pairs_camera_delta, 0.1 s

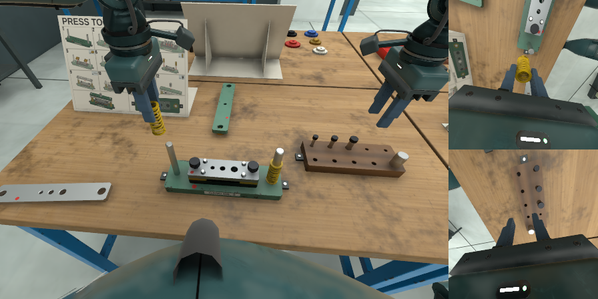R 332 -74 446, 0 67 74, 9 -74 67, 36. L -145 -79 422, 0 67 75, -9 74 -66, 29. Base. Head -5 48. Camera 1325, 0 -67 -74

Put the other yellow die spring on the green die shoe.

R: position x=+0 y=+0 z=+0 | L: position x=+17 y=+1 z=-21 rotation rx=-0.2 ry=+0.1 rz=-0.1 grip=-29 | base forward=+0 left=+0 turn_left=+0.0
